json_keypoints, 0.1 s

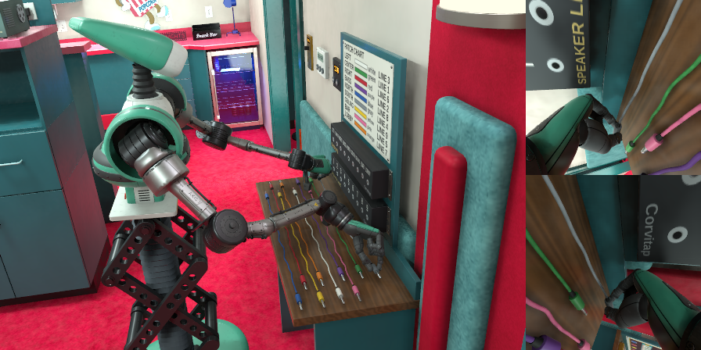R 599 -311 847, 0 -72 -70, 100 1 0, 2, tips 15 35 125, 16 59 126, 7 45 64, -10 42 58, -22 41 53. L 588 302 847, 1 72 -70, -100 -2 -4, 2, tips 14 -34 125, 16 -58 126, 6 -45 64, -10 -42 57, -22 -41 52. Base. Camera 217 -1347 1638, 8 91 -41, 99 -13 -8
{"right": {"points": [598.8, -225.4, 930.2, 588.3, -311.5, 846.6, 610.0, -311.4, 846.6], "thumb": [15.1, 35.2, 124.6], "index": [16.3, 59.3, 126.3], "middle": [6.9, 44.5, 64.4], "ring": [-9.9, 42.0, 58.0], "little": [-21.7, 41.2, 52.5]}, "left": {"points": [586.9, 215.6, 930.7, 577.2, 301.3, 846.4, 599.6, 301.8, 847.4], "thumb": [13.9, -34.1, 124.6], "index": [15.6, -58.3, 126.5], "middle": [6.4, -44.8, 63.6], "ring": [-9.7, -42.1, 56.6], "little": [-21.9, -41.5, 51.6]}, "base": [0.0, 0.0, 0.000]}

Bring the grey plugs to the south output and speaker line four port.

{"right": {"points": [598.3, -225.1, 930.5, 588.8, -311.3, 846.9, 608.8, -311.2, 846.9], "thumb": [15.9, 43.1, 122.3], "index": [17.5, 50.2, 123.4], "middle": [6.8, 44.6, 64.0], "ring": [-9.9, 42.3, 58.0], "little": [-21.0, 40.5, 52.4]}, "left": {"points": [586.4, 215.8, 930.8, 578.0, 301.5, 846.6, 598.0, 301.9, 847.4], "thumb": [14.8, -42.8, 122.5], "index": [16.7, -49.7, 124.1], "middle": [6.4, -44.9, 64.7], "ring": [-9.7, -42.1, 57.6], "little": [-21.3, -40.7, 52.5]}, "base": [-0.1, -0.1, 0.000]}
